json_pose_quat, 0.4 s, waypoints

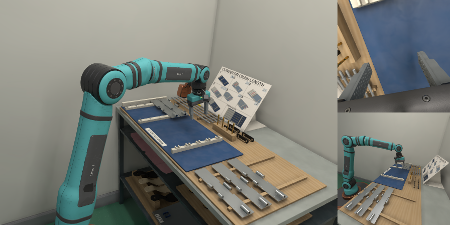R 623 484 133, 13 7 -99, -91 -38 -15, 78. Camera 266 -774 705, 14 90 -40, 99 -13 7
{"arm": {"position": [0.623, 0.484, 0.133], "rotation": [0.064, -0.831, 0.552, -0.035], "gripper": 0.078}}

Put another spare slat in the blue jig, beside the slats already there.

{"arm": {"position": [0.692, 0.322, 0.133], "rotation": [0.063, -0.830, 0.552, -0.038]}}
